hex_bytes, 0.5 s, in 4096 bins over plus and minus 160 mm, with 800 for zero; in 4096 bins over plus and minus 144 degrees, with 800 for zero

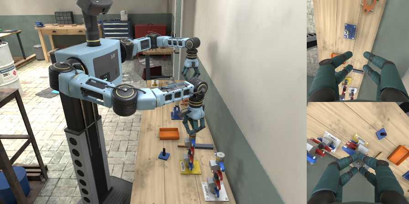R 174 570 799, 0 100 0, -56 0 83, 0, tips 19 -5 129, 19 6 130, -19 10 129, -19 -7 130. L 226 493 1250, 0 100 0, 99 0 15, 24, tips 18 20 131, 19 -20 131, -19 -20 131, -19 21 131. Base. Camera 800, -1 46 89, 100 1 0

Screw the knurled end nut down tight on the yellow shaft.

7FD7FA8008017FEB60FFF8018267F38007CD7E68007CA7E78008337E8800800800800800800C89800800800800800800800800800800800800800800800
